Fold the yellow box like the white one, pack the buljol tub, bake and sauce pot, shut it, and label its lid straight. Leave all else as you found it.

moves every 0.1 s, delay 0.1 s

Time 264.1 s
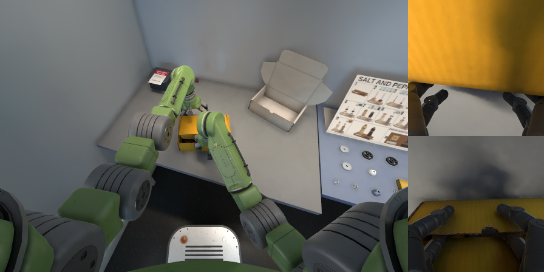C557 R506666346499596528400500498060t518462646i518538647m482538647r482461647e540628262 L491672390517598500402517499083t518548647i518449647m482451647r482548647e465597315 E500557

R502503501501500499500 L499497502501500500500t500494500i500512500m500512500r500488500
R501502501501500499500 L498490505501499500500t500496500i500512500m500512500r500488500
R501501500501500500500r500500499 L498481506500499500500t500496500i500512500m500505500r500495500
Rm500497500 L499466505t500492500i500505500m500505500r500495500
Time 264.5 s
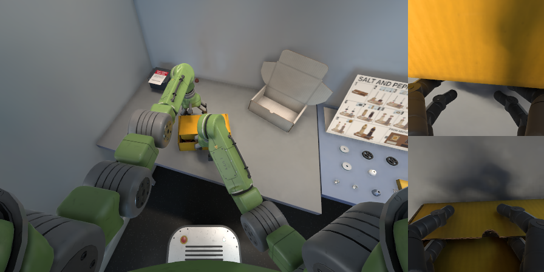C557 R507667346499595531400500497060t518462646i518538647m482538647r482462647e541629261 L491670392517598500402517497062t518540647i518462647m482465647r482534647e465595316 E500557

L500457500t500495500i500505500m500503500e500489500
Rr500499500 L499458488501500503500t500495500
L497465475500500506500t500494499i500509499m500509498r500491498
L496475462499500509500t500483496i500524494m500525493r500475493
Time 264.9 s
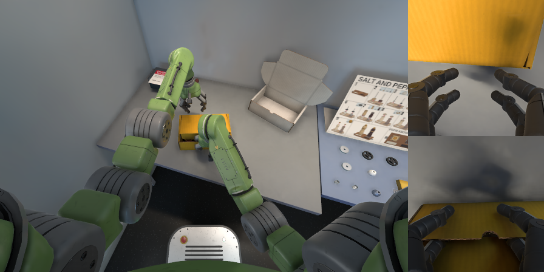C557 R507667346499595531400500497060t518462646i518538647m482538647r482462646e541629260 L490653389515599501401515497049t518533647i518468647m482468647r482531647e465592314 E500557

L496483456499500510500t500499500i500500501m500499500r500501500
L497493458499500509500i500494501
Rm500499500 L498500466499500506500
L498506477498500504500m500494501
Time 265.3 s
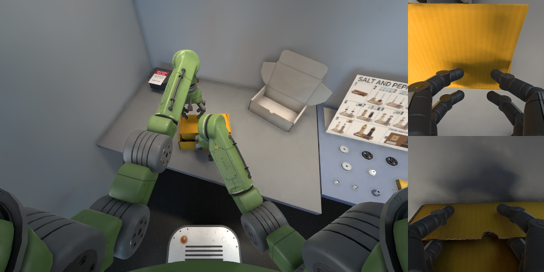C557 R507667347499595531400500497060t518462646i518538647m482537647r482462646e541629261 L488647373502600502400502497040t518529646i518473646m482472646r482527646e466596300 E500557

L500509486
L501506493i500499500
L500502497
R500494498500500500500
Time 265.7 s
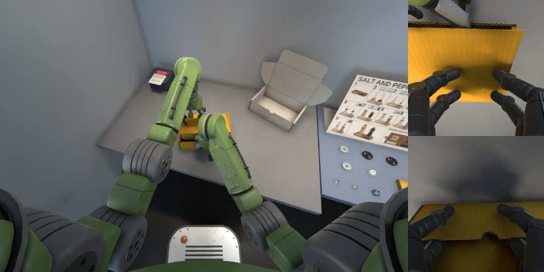C557 R507667346499595531400500497060t518462646i518538647m482537647r482462646e541629261 L488650368500600500400500497044t518530646i518470646m482469647r482531647e466598295 E500557

R500489497499500500500r500500501
R500483496499500500500 Li500499501
R500479494498500500500m500500499
R500478491498500500500m500501500 Li500498501
